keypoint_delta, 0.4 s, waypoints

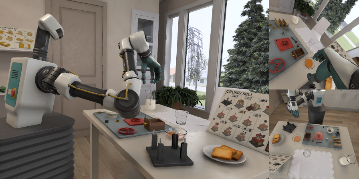R 75 76 976, 0 100 0, 66 0 75, 56, tips 15 12 124, 21 81 126, 4 83 125, -12 84 122, -27 82 110. Base. Camera 1143, 0 12 99, 100 -3 0

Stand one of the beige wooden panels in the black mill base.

R500500499515501516487501484t500509500i500488500m500488500r500488500l500491500 B501502499
